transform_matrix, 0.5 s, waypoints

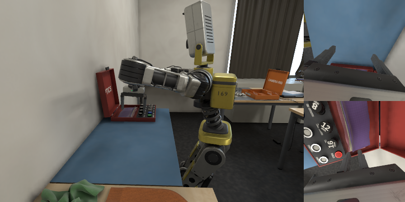R 571 -209 126, 19 7 -98, 92 33 21, 22. L 382 179 166, 6 1 -100, 95 29 6, 110. Base. Camera -39 959 466, 36 -89 -28, -93 -37 0
right matrix: -0.335 0.922 0.195 0.571 0.942 0.328 0.068 -0.209 -0.001 0.206 -0.978 0.126; gripper: 0.022
left matrix: -0.294 0.954 0.062 0.382 0.956 0.294 0.014 0.179 -0.005 0.063 -0.998 0.166; gripper: 0.110
base: 0.000 0.000 0.000

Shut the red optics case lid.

right matrix: -0.335 0.922 0.195 0.571 0.942 0.328 0.067 -0.209 -0.002 0.206 -0.978 0.126
left matrix: -0.246 0.969 0.001 0.309 0.969 0.246 0.001 0.293 0.001 0.001 -1.000 0.172
